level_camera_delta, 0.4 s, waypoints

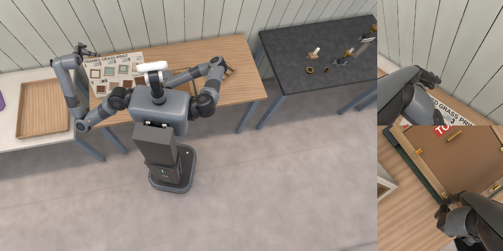R -229 1430 829, -74 57 -34, 52 82 24, 0, tips 35 77 94, 30 110 120, 6 41 65, -13 37 59. L -567 1059 911, 50 67 56, 81 -14 -56, 96, tips 17 13 122, 29 -106 124, 6 -107 125, -18 -107 121. Base. Camera 1529, 0 92 39, 100 0 0

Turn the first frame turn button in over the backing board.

R511516503500500500500t500500500i500500500m500500500r501499500 L500500500 B500500500
